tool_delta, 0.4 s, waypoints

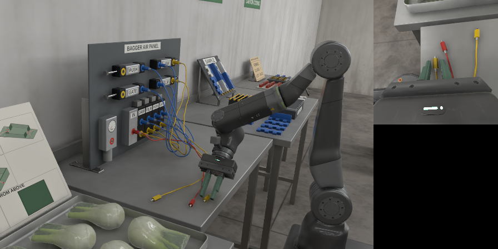R 98 521 1001, -32 71 -63, -90 0 44, 24. Base. Camera 538, 2 29 96, 100 -6 0

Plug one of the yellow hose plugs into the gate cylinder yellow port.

R501499500500500500476 B500500500
